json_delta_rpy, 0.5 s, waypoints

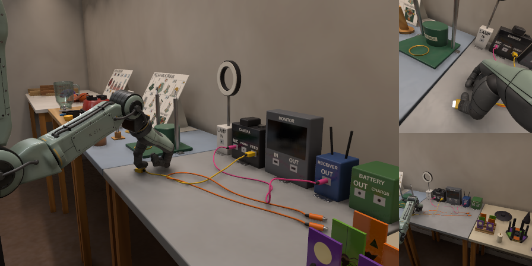R 245 396 8, -30 19 -94, 71 70 -9, 7, tips 22 38 128, 24 75 131, 8 52 89, -13 49 80. Base. Camera 580 -569 346, -17 96 -22, 98 18 -2

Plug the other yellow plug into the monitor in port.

{"arm": {"position": {"x": -5.3, "y": -6.5, "z": -0.4}, "rotation": {"roll": -5.4, "pitch": 5.1, "yaw": -0.1}, "grip": 0.07, "thumb": {"thumb_x": -0.3, "thumb_y": -0.5, "thumb_z": 0.2}, "index": {"index_x": 0.5, "index_y": 0.5, "index_z": -0.5}, "middle": {"middle_x": 0.0, "middle_y": 0.1, "middle_z": 0.2}, "ring": {"ring_x": 0.0, "ring_y": 0.2, "ring_z": -0.1}}, "base": {"forward": 0.1, "left": 0.0, "turn_left": 0.0}}
